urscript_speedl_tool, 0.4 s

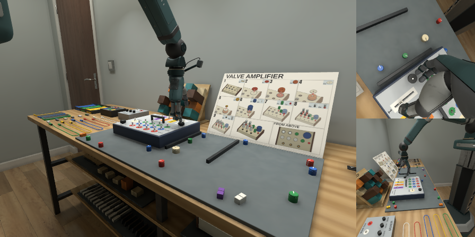R 20 142 755, 26 80 54, -35 60 -72, 71, tips 15 11 124, 21 101 124, 1 93 127. Base. Camera 266, 0 23 97, 100 1 0

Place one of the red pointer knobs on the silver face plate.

speedl(in_tool([0.000, -0.012, -0.016, 0.00, 0.00, 0.00]), a=5)
rq_move(101)
set_thumb([0.000, 0.000, 0.000])
set_index([0.000, -0.048, 0.007])
set_middle([0.008, -0.025, -0.005])
set_base([0.000, 0.000, 0.000])
